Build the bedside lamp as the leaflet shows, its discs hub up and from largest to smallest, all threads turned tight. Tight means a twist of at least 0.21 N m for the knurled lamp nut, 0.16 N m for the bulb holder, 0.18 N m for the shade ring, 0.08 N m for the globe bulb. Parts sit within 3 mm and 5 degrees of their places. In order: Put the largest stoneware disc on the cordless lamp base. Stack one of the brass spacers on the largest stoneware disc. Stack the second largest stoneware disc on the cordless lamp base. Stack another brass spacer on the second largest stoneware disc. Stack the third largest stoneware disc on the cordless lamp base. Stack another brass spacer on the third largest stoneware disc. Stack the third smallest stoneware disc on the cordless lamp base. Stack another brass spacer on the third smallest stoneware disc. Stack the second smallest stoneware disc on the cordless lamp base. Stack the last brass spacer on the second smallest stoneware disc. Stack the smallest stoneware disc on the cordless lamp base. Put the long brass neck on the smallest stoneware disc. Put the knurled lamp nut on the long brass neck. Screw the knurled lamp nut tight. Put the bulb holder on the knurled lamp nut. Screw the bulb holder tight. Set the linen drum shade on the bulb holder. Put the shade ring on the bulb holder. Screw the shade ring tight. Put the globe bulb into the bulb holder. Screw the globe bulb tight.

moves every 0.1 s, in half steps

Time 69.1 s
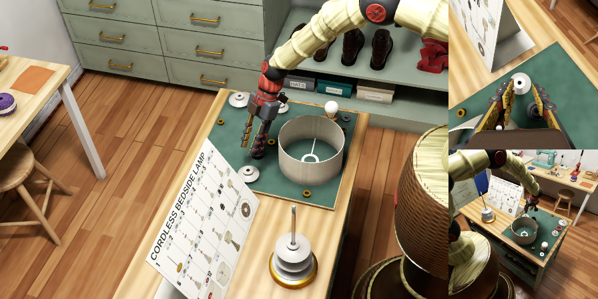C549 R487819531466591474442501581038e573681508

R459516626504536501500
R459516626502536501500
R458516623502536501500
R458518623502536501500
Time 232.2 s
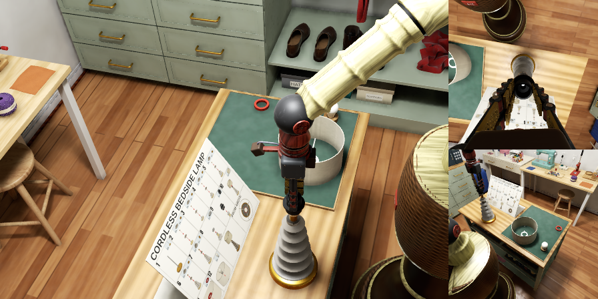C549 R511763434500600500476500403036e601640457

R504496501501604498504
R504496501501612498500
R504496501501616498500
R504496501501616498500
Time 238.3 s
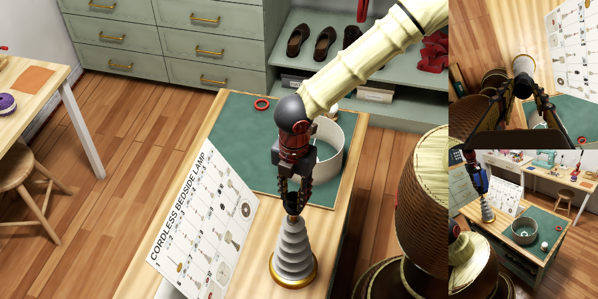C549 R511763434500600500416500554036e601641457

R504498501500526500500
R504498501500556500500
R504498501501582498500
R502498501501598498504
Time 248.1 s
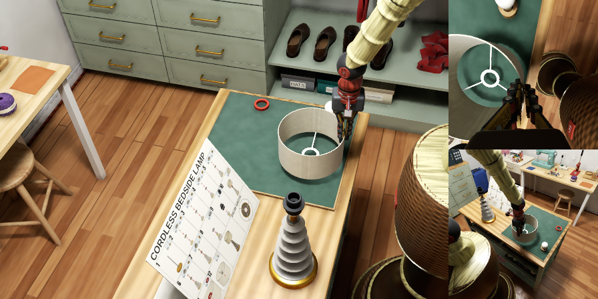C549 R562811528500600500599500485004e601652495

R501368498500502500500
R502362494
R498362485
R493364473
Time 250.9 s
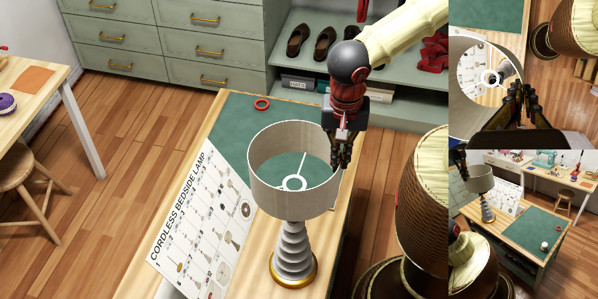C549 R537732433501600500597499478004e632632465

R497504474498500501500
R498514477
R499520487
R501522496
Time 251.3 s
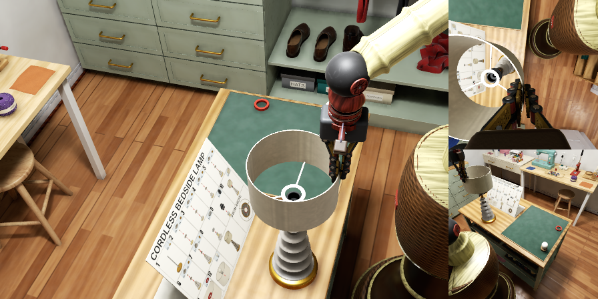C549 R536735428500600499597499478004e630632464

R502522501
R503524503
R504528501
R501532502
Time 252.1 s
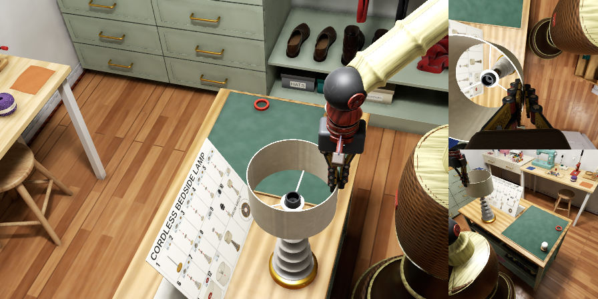C549 R535743428501600499597499477004e626633463

R505498504
hold
hold
hold
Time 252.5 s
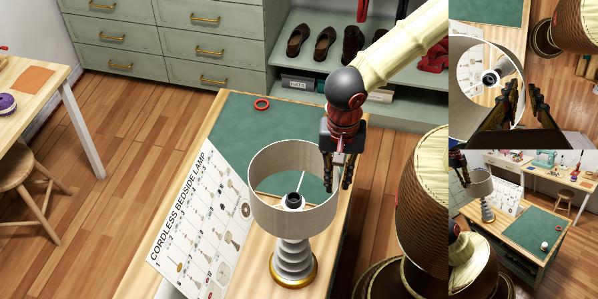C549 R536744429500600499597500478022e626633463

hold
hold
hold
hold
R503496503
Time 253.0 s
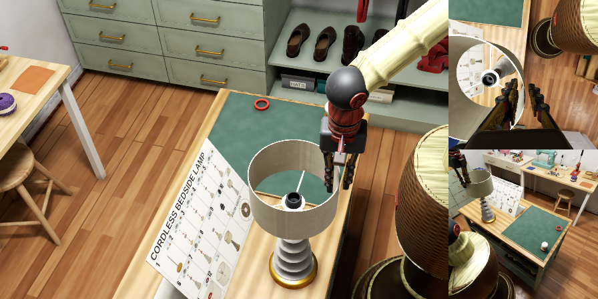C549 R536743429500600499598500478022e627633463

R505496504
hold
hold
hold
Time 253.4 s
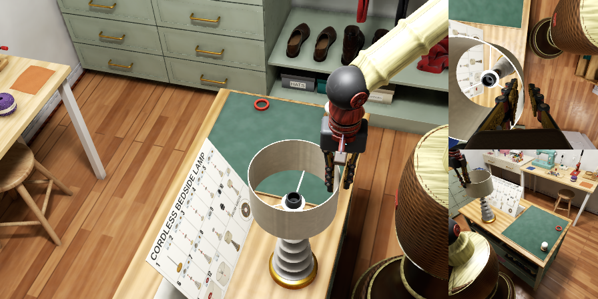C549 R536743429500600499598500478022e627633463

R502480501500496500500
R501458502500490500500
R503420503500482500500
R504392507500476500500
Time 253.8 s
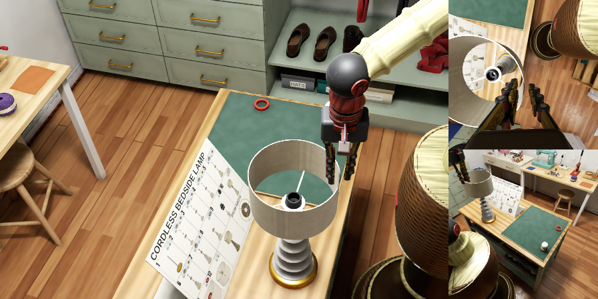C549 R536733429500600499599500487022e630632464

R501378519499466502500
R496386538500460500500
R487422569500454500500
R480468596500452500500
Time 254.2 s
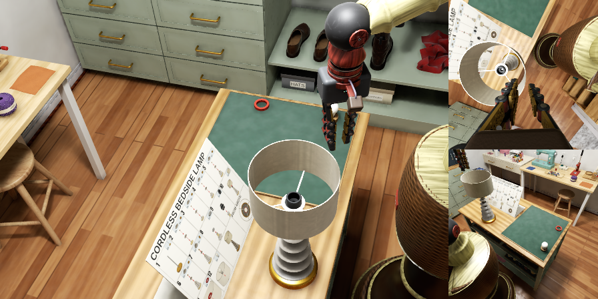C549 R534714439500600499599501516022e635630466

R477516614500456500500
R478544618501462498540
R480562619502464501540
R479564616502464501540
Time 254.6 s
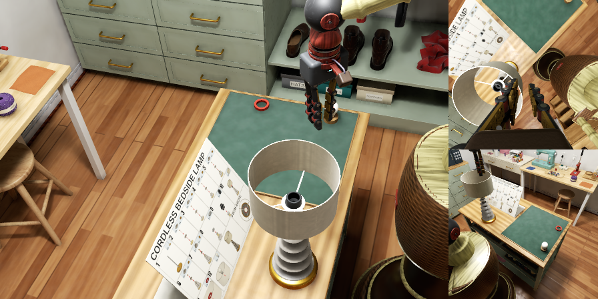C549 R529723463501600498591500542022e633631466

R481566617502466501540
R478566618502466501540
R478566618503466503538
R478566618503466503500
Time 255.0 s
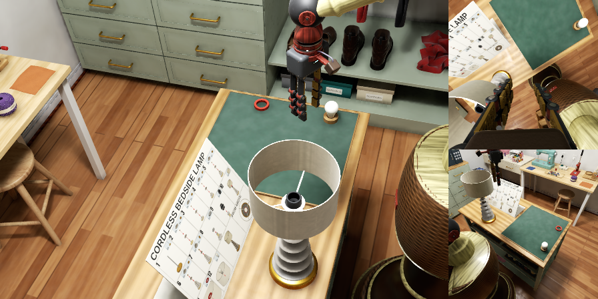C549 R524737486501600498578500563049e623632468

R480566619503466503500
R480568619501466502500
R478566618501466502500
R478566618502466501500
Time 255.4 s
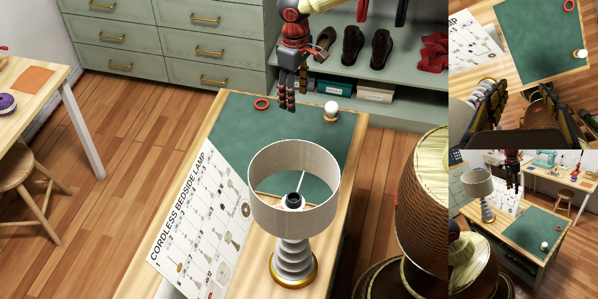C549 R520751510501600498560501580067e610636476

R478566618504466501500
R478566618503466503500
R481566617503466503500
R481566617501466502500
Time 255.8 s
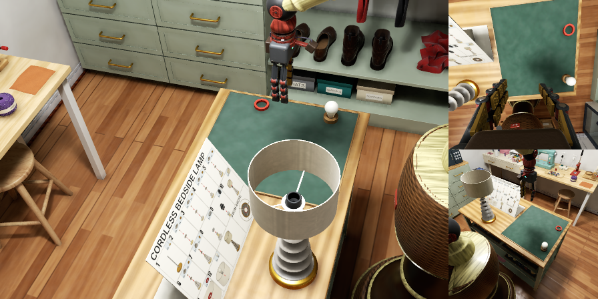C549 R515765534501600499539501592067e597642488

R479568616502466501500
R479568616504466501500
R479568616503466503500
R479566616503466503500
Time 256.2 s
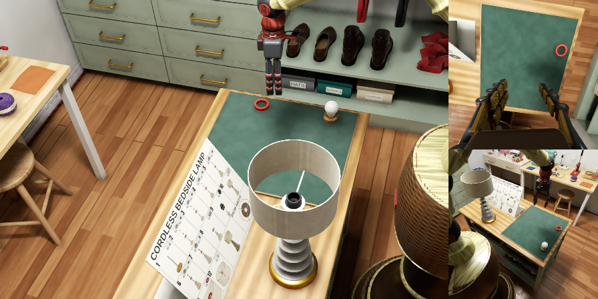C549 R511779558501600499516501599067e585653503

R479564616501466502500
R477566614501464502500
R477568614503464503500
R478570610504466501500
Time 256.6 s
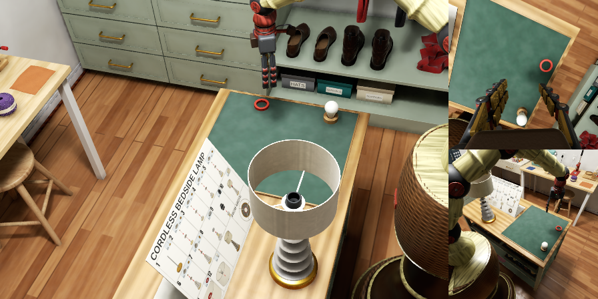C549 R506793582501600499490502600067e575668520

R480580602504466501500
R482592590503464503500
R487608571503464503500
R490614553503466503500
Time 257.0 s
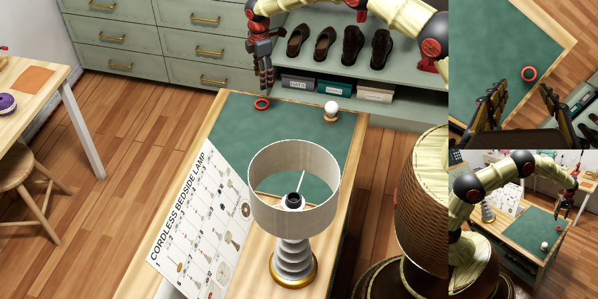C549 R503813600501600499466501594067e568688534

R496612530501470502500
R498596514501476502500
R501566502503484503500
R502538499504490501500
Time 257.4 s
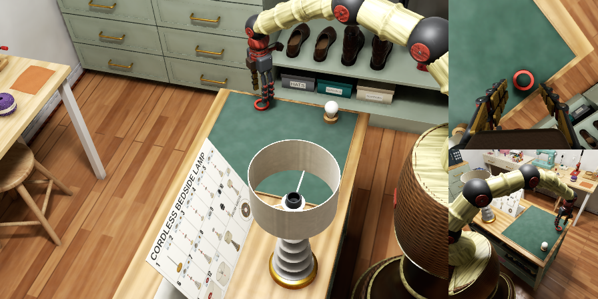C549 R502831603500600499452501588067e565703540

R503514497
hold
hold
R501498498
R501500498
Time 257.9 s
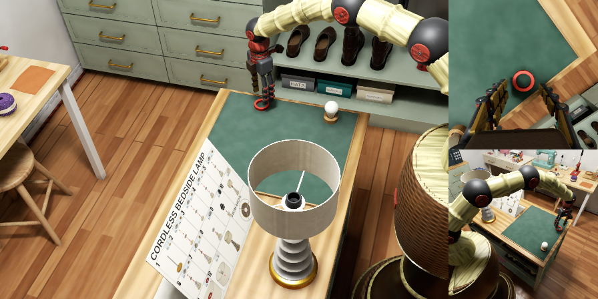C549 R502832603500600500451500587067e564704540

R499508498
R499518498
R499532498
R499536498499500502500
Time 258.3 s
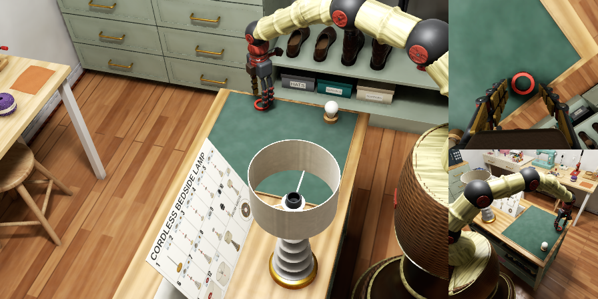C549 R502837603501600500451500587067e563708540

R501532498
R502520499
R503506497
hold
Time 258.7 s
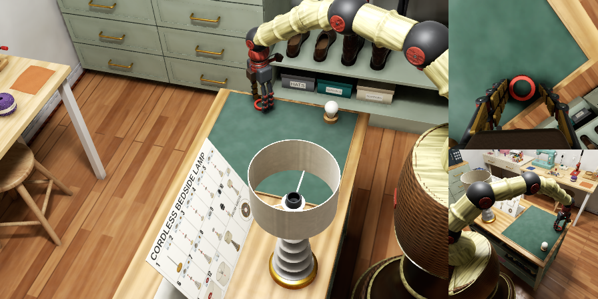C549 R501842603500600499451500587067e563711541

hold
R501496498500500500484
hold
hold
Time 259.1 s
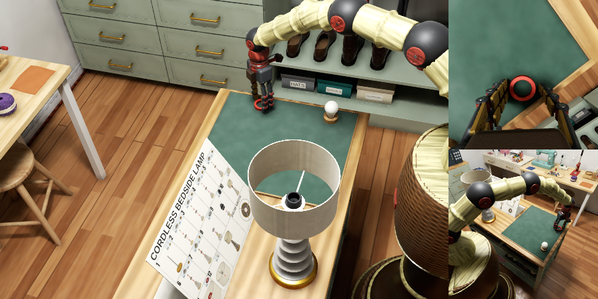C549 R501842603500600499451500587067e562712541

hold
hold
hold
hold
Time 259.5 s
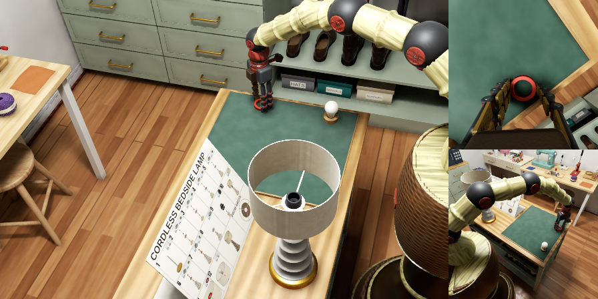C549 R501842603500600499451500587053e563712541

hold
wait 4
R502494494
R500494494
hold
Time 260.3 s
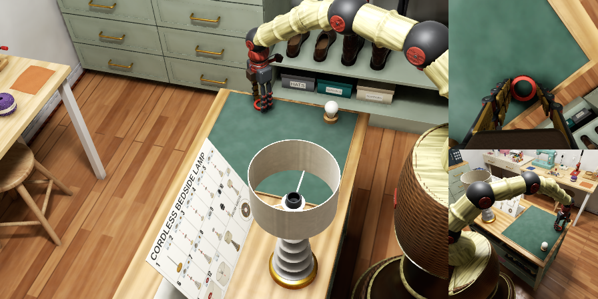C549 R501842602500600499451500587053e562711541

hold
hold
R503480497500496500500
R503456497500490500500
R501418498502482501500
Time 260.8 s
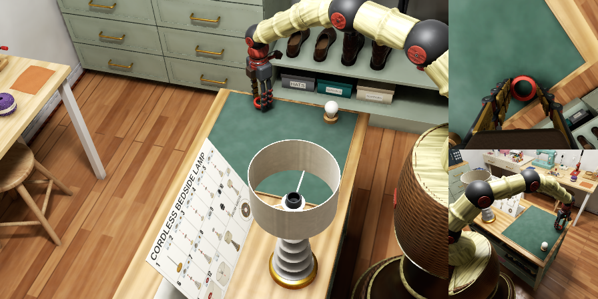C549 R501837602500600499447500585053e563709540

R503390497500476500500
R503370488500470500500
R504366476500468500500
R503368457500464500500
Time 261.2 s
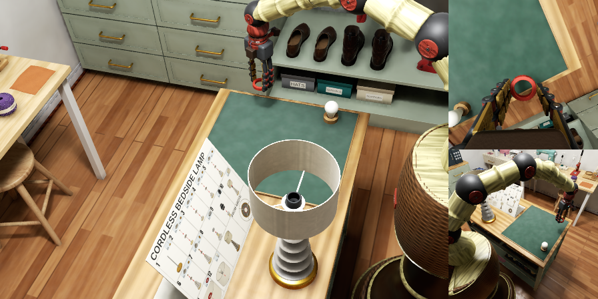C549 R501815601499600500432499574053e567692535

R506376439498462499500
R506388419498462499500
R507400405499462498500
R509412392501462498500
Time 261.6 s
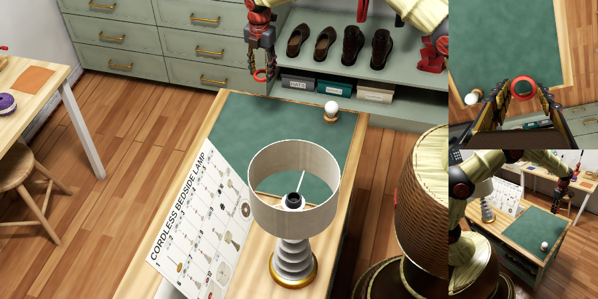C549 R502790583500600500413500550053e573673523

R509422384500464500500
R510430378498464499500
R511432377496464499500
R510434378498464499500
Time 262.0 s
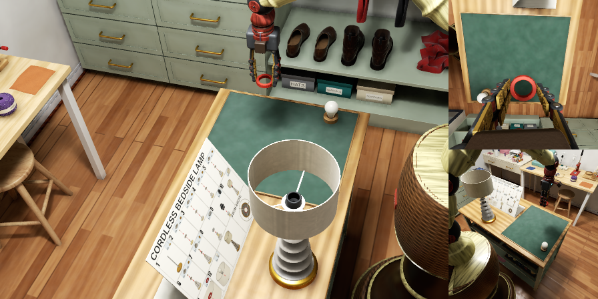C549 R504776559499600500404499527053e580657507

R510434378498466499500
R511434377499464498500
R511432377499464498500
R509432376498464499500
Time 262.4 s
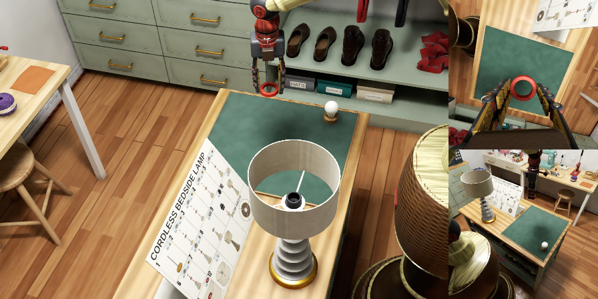C549 R505763535500600501400500502053e588647492

R510432378496466499500
R510434378496464499500
R510434380498464499500
R510434378498464499500
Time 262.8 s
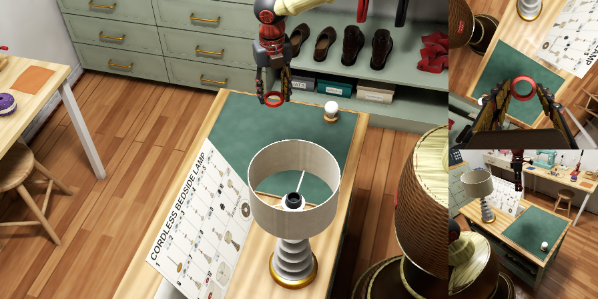C549 R507749510500600501403500477053e598640480

R510432378498464499500
R510432380496464499500
R510432380496464499500
R511434383496466499500
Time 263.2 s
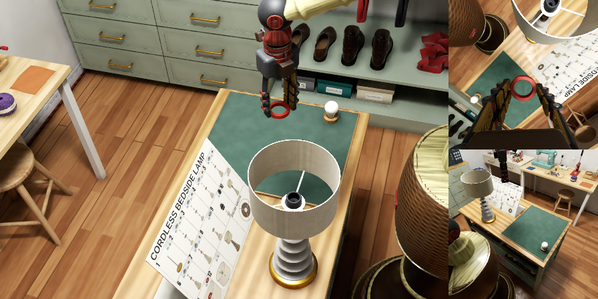C549 R508736485500600501412500453053e607635471

R512434381498466499500
R512436381498464499500
R512444379498460499500
R511464375496456499500
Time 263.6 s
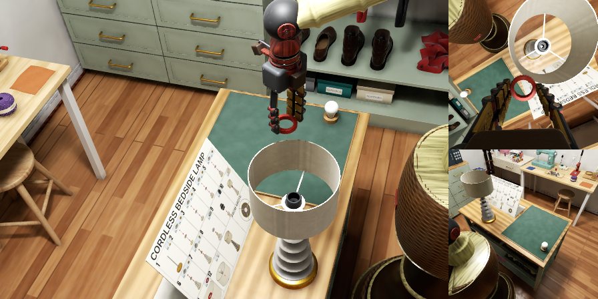C549 R510725460500600501427501432053e613633466

R509494374496452499500
R508540386496452499500
R509576405498454499500
R508592434498462499500
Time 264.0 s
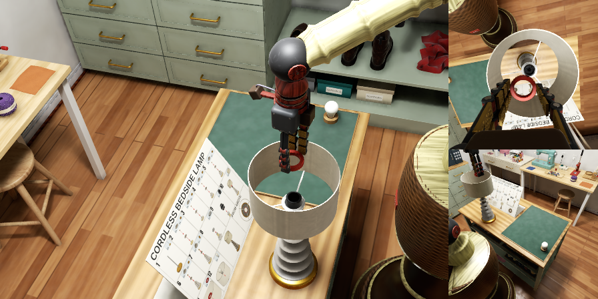C549 R511734438500600501453501412053e610634461

R505584458498470501500
R506562479496482501500
R505536489498490501500
R505514495
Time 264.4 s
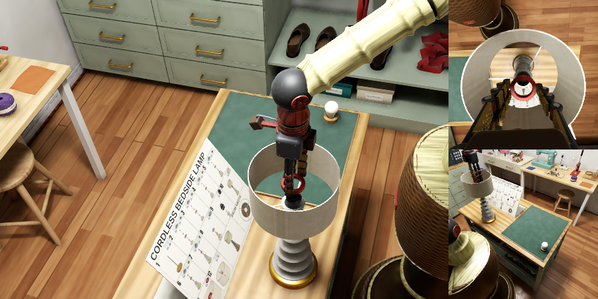C549 R511746434500600500464500407053e606636459

hold
R502498501
hold
hold
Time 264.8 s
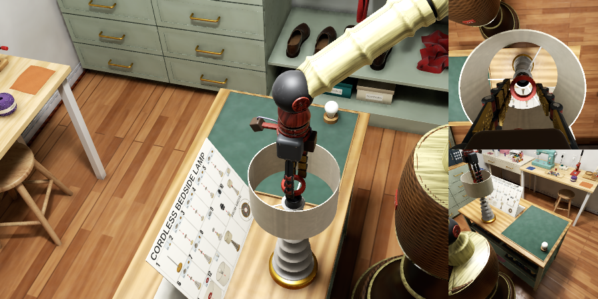C549 R511747434500600500464500407053e606637459

hold
R503496503
R505496505
hold
hold
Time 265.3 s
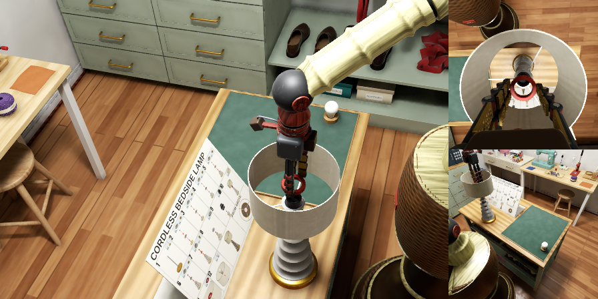C549 R511747434500600500464500407053e606637459

hold
R501510502
R501524502
R503534503
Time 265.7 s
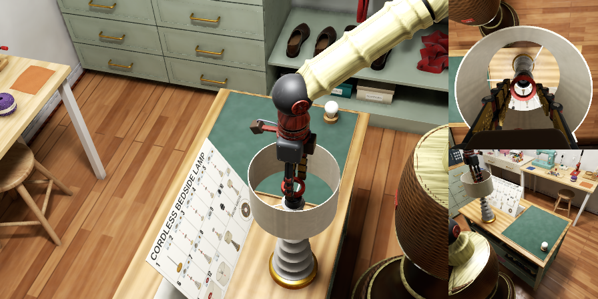C549 R511750434500600500464500407053e605637458

R504534501
R504532501
R504526501
R503522503
